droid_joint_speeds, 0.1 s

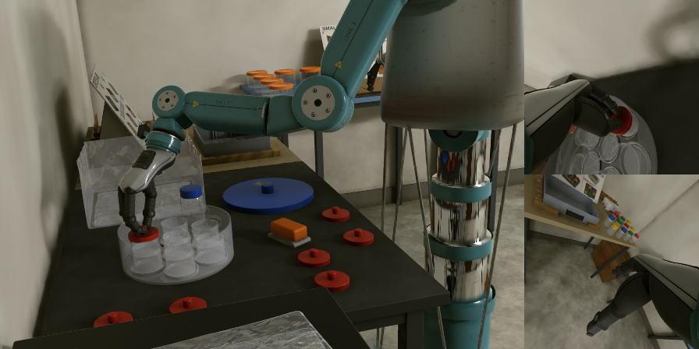R joints -22 44 23 112 49 -59 0, 355 -468 941, 0 0 -100, 100 0 0, 96, tips 15 -12 123, 21 106 124, 4 106 125. L joints 18 20 11 76 -20 -87 79, 414 532 861, 1 1 -100, 7 -100 -1, 5, tips 16 -38 123, 24 -57 125, 6 -58 124. Torso joints 425. Base. Camera -341 1220 1262, 55 -78 -31, -83 -56 -6

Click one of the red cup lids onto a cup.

[-0.05, 0.00, 0.06, -0.01, 0.05, 0.03, -0.05, 0.00, 0.000, 0.000, 0.000, 0.000, 0.000, 0.000, 0.000, 0.000, 0.000, -0.08, 0.14, -0.14, 0.33, 0.18, -0.29, 0.03, 1.00, 0.000, 0.000, 0.000, 0.000, 0.000, 0.000, 0.000, 0.000, 0.000, -0.001, 0.000, 0.000, 0.00]
